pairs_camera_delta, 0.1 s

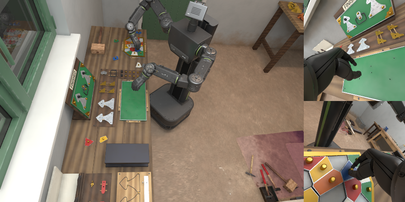R -130 -479 1813, -9 58 81, 69 62 -37, 1, tips 13 29 104, 13 49 105, 5 38 54, -9 35 48, -18 35 44. L -112 -88 1409, -11 57 81, 84 -38 38, 10, tips 13 -24 105, 13 -56 105, 5 -36 62, -8 -34 56, -18 -33 50. Base. Camera 1251, 11 -57 -81

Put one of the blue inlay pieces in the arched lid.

R: position x=+0 y=+1 z=+0 grip=-1 thumb thumb_x=-1 thumb_y=-1 thumb_z=+0 index index_x=+0 index_y=+0 index_z=+0 middle middle_x=+0 middle_y=+0 middle_z=+0 ring ring_x=+0 ring_y=+0 ring_z=+0 little little_x=+0 little_y=+0 little_z=+0 | L: position x=+0 y=+0 z=+0 grip=+1 thumb thumb_x=+0 thumb_y=+0 thumb_z=+0 index index_x=+0 index_y=+0 index_z=+0 middle middle_x=+0 middle_y=+0 middle_z=+0 ring ring_x=+0 ring_y=+0 ring_z=+0 little little_x=+0 little_y=+0 little_z=+0 | base forward=+0 left=+0 turn_left=+0.0
